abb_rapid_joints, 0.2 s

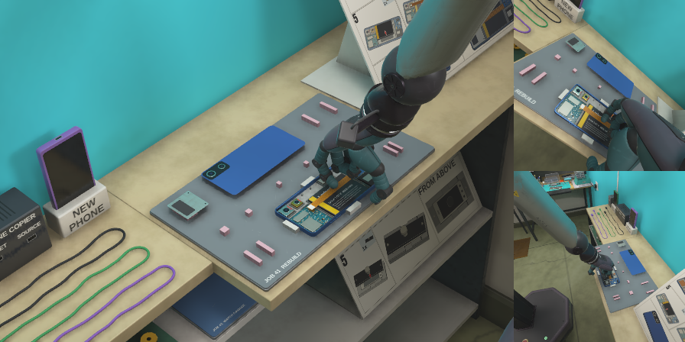R joints 28 60 14 99 -26 -2 -4, 547 -101 28, -17 -2 -98, 98 12 -17, 39, tips 13 10 115, 15 84 116, 7 44 75, -10 41 66, -21 39 60. Torso joints 831. Camera -85 541 834, 61 -46 -64, -64 -76 -6
MoveAbsJ [28.2,60.0,14.2,99.2,-25.9,-2.4,-4.2], vmax, fine, tool0;
g_MoveTo 39.2;
Set_thumb [13.4,9.7,115.5];
Set_index [15.1,84.0,116.3];
Set_middle [6.7,43.9,74.5];
Set_ring [-9.8,40.5,66.1];
Set_little [-21.5,38.7,59.7];
Set_torso [830.6];

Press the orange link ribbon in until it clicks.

MoveAbsJ [28.0,61.0,13.8,98.8,-25.9,-3.0,-4.2], vmax, fine, tool0;
g_MoveTo 39.6;
Set_thumb [15.4,9.7,115.5];
Set_index [15.0,84.2,116.7];
Set_middle [6.7,43.9,74.6];
Set_ring [-9.8,40.6,66.2];
Set_little [-21.3,38.6,59.7];
